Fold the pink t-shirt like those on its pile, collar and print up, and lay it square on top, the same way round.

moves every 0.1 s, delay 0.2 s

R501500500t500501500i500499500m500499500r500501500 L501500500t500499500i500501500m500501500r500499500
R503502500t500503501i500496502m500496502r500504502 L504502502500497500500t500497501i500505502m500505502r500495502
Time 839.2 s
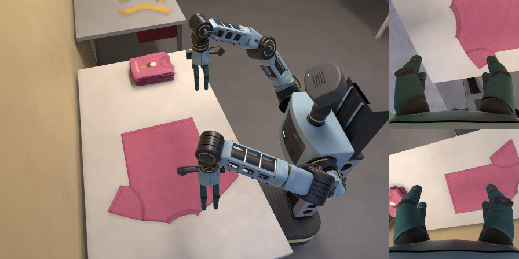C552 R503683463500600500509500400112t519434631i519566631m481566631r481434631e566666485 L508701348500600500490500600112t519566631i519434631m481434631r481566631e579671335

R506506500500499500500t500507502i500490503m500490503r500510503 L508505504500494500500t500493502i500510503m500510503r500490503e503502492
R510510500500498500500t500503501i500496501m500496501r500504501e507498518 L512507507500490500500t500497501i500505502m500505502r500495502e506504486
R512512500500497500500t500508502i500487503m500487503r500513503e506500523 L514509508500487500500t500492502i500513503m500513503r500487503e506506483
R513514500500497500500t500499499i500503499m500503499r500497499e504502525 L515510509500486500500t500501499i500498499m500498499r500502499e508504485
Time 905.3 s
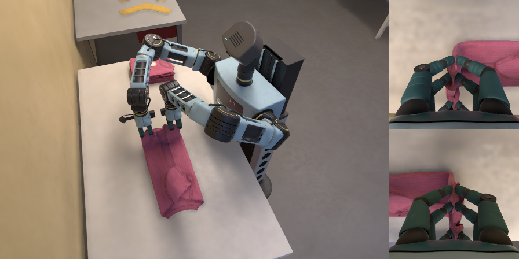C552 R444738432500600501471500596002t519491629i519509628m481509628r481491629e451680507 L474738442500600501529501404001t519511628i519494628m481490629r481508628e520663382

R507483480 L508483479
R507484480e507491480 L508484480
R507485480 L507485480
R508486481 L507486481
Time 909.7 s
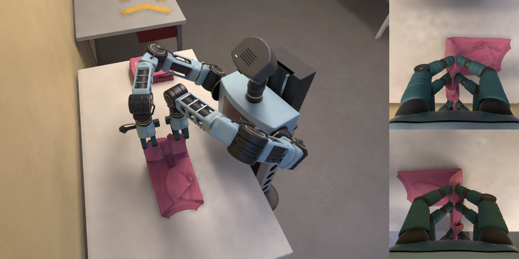C552 R452719405499600500470500595002t519490629i519509628m481509628r481491629e457674481 L482719414500600499530499405001t519511628i519494628m481490629r481508628e536659361

R495499521500502500500 L496499519 B503512507
R496499519 L496499518 B503511506
R497499516501501500500 L497499515500501501500 B503509505
R497499514501501500500 L497500513 B502508504
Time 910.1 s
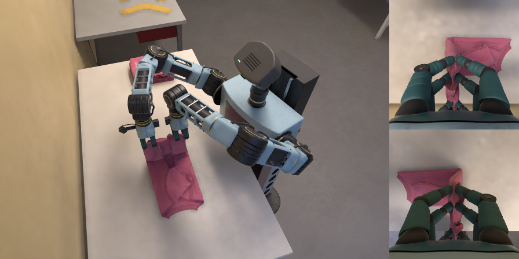C552 R452719405500600500470500595002t519490629i519509628m481509628r481491629e457676481 L482719414501600500530499404001t519511628i519494628m481490629r481508628e536660360

R496500511 L498500510 B501507504
R498499509500501500500 L499499508501501500500 B501505503
R500499506 L500499506 B501503502
hold
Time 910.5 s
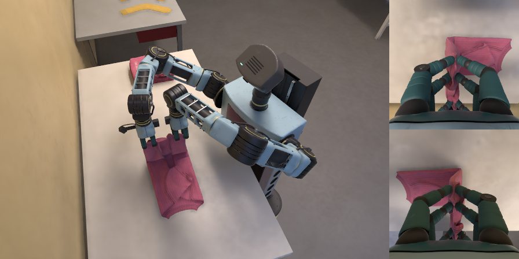C552 R452719405500600500470500595002t519490629i519509628m481509628r481491629e458677480 L482719414500600500530499405001t519511628i519494628m481490629r481508628e537661361

hold
hold
hold
hold
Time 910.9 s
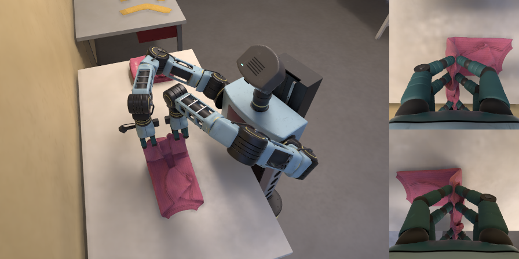C552 R452719406500600500470500596002t519490629i519509628m481509628r481491629e458677481 L482719415501600500530500405001t519511628i519494628m481490629r481508628e536661361

R503500496 L503500496
R504500493 L504500493
R505501490 L505501489
R506501488 L506501487
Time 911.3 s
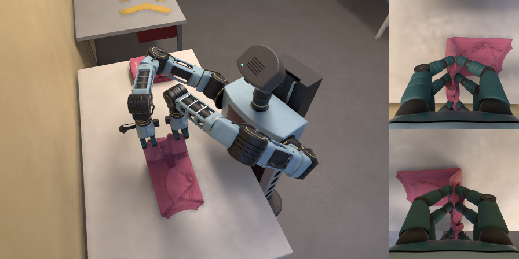C552 R452719405500600500471500596002t519490629i519509628m481509628r481491629e458677480 L482719415501600500530500404001t519511628i519494628m481490629r481508628e537661361

R506502487 L507503486
R507503486 L507503486
R507504485 L507504485
R507505484 L507505484
